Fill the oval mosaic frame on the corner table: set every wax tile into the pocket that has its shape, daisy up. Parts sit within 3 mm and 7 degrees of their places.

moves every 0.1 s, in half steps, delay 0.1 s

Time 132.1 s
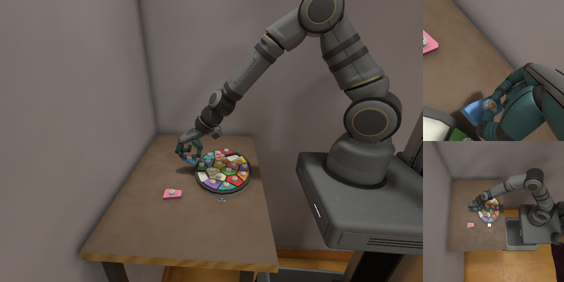C528 R481598406500600500401500516006t514525590i515551592m506537558e561495393

R540500462500564502500e505482415
R538508469500554500500
R531516474501542498500
R519524483501528498500
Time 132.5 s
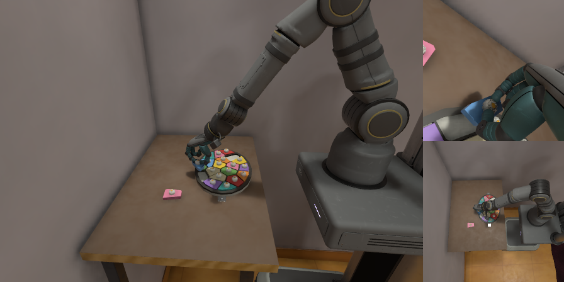C528 R489598399499600500415499552006t514525590i515551592m506537558e561491377

R510530489500516498500
R503522497
R502512500500502500500
hold
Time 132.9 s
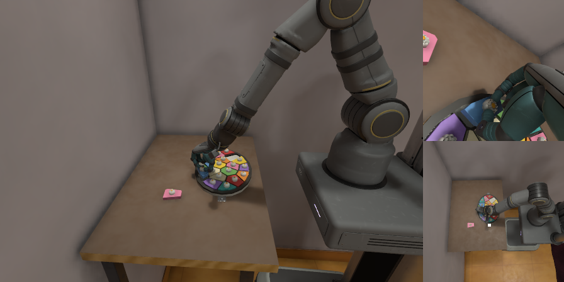C528 R492603396500600500423500563006t514525590i515551592m506537558e559492375

R500500500
hold
R499500502500502500500
R499502502498508499500
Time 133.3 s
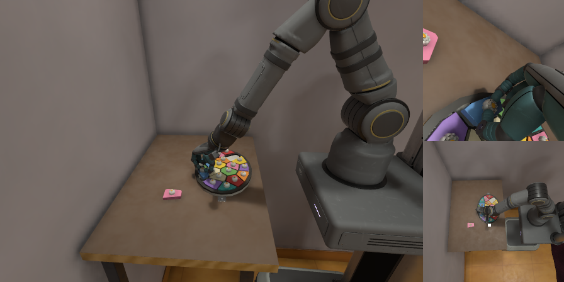C528 R492603396500600500423500563006t514525590i515551592m506537558e559492375

R498506500497516497500
R500510500497514497500
R500514500
R498514500
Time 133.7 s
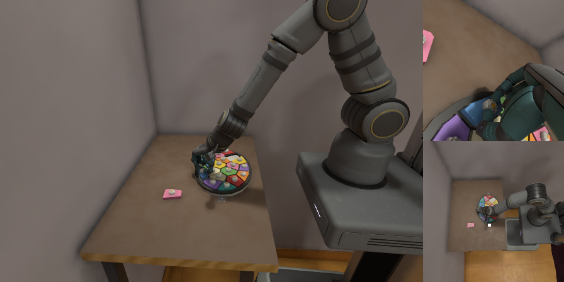C528 R492605396502600499428502569006t514525590i515551592m506537558e557494375

R498512500
R500508500
hold
hold
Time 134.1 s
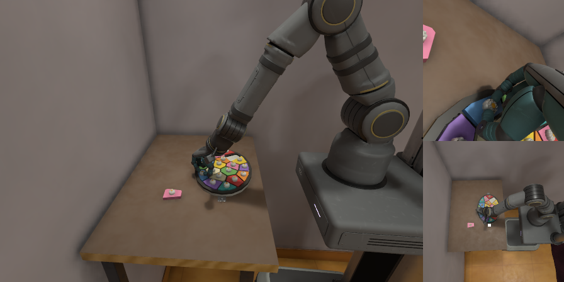C528 R491607396502600499428502569006t514525590i515551592m506537558e556494375

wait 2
R499502502t500501500i500499500
Rt500499500i500501500
R500500502t500498500
R500492500t500497500i500502500
R500482500t500497500i500503500
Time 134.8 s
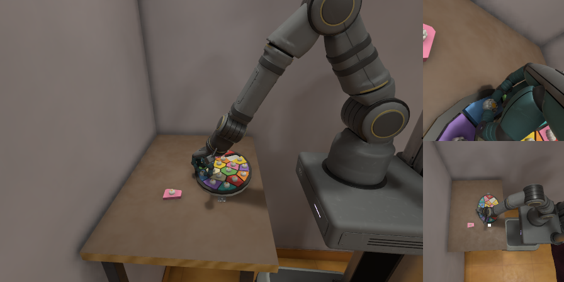C528 R491607396501600499428502569007t514524590i515552592m506537558e555495375

R495466497500492500500t499494501i499507500m500500501
R488454494500484500500t499497500i499507500m500500503
R478458487500470500500
R470472478500458502500m500500503
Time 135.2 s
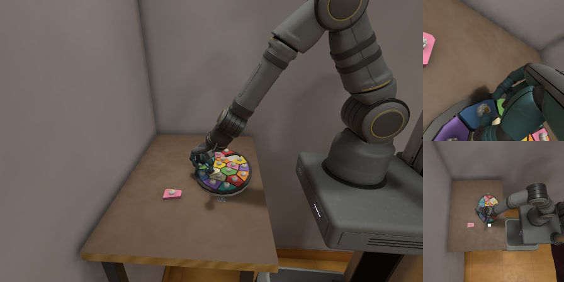C528 R491602396502600499425502566015t514519591i514558592m506536559e559492375

R465488471500444502500
R459496466500436502500
R456498463498432500500
R456500463498430500500m500500501
